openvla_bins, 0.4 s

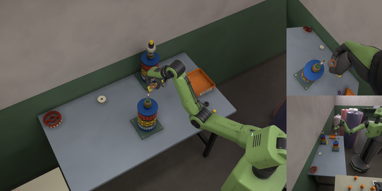R 52 -53 1529, -2 57 82, -76 -54 35, 28, tips 15 24 124, 24 67 126, 7 67 125, -10 42 56. Base. Camera 1590, 2 -58 -81

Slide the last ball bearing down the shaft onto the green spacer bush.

117 132 129 127 125 125 35 128 128 128 128 128 128 128 128 128 128 128 128 128 128 128
